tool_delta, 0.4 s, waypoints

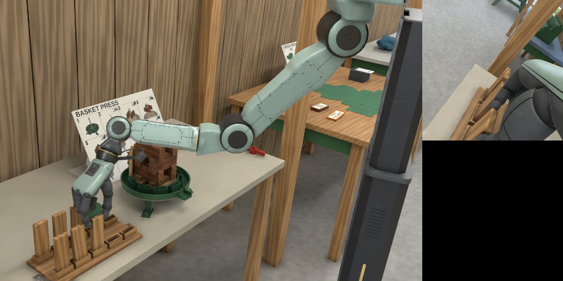R -267 791 1161, 7 100 -6, -60 -1 -80, 26, tips 19 25 149, 20 88 150, 8 52 90, -13 49 80. Base. Camera 930, 3 41 91, 100 -8 0

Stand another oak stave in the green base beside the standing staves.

R500500500500500500492t501508499i501494500m500500499r500500499 B500500500
